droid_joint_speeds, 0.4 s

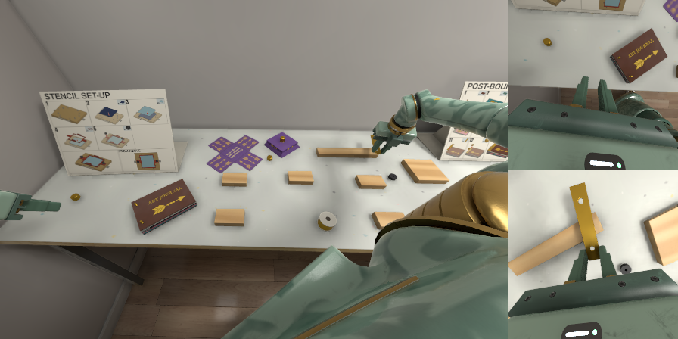R joints 100 99 -114 72 -109 68 7, 297 -747 71, 14 -19 -97, -77 -63 1, 22. L joints 76 48 -66 93 -126 84 -28, 583 221 171, 34 -33 -88, -70 -71 0, 19. Torso joints 351. Base. Head -34 47. Camera 127 -45 537, 56 -38 -73, -57 -83 0

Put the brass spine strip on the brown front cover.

[-0.16, 0.14, 0.20, 0.92, -0.44, 0.10, 0.60, 1.00, 0.00, 0.00, 0.00, 0.00, 0.00, 0.00, 0.00, 0.83, 0.000, 0.000, 0.000, 0.000, 0.00, 0.00]
